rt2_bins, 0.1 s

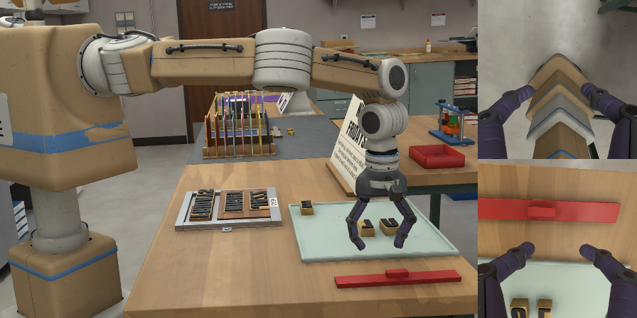R 261 -662 65, 0 2 -100, -61 79 1, 54, tips 0 -36 146, 0 35 146. L 299 298 118, 0 1 -100, 71 -70 0, 56, tips 0 37 146, 0 -36 147. Base. Camera -591 -1007 467, 76 60 -25, 61 -79 -6

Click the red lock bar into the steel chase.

0 124 119 128 128 128 128 146 128 128 128 128 128 128 128 128 128 128 128 128 142 128 128 128 128 128 128 128 128 128
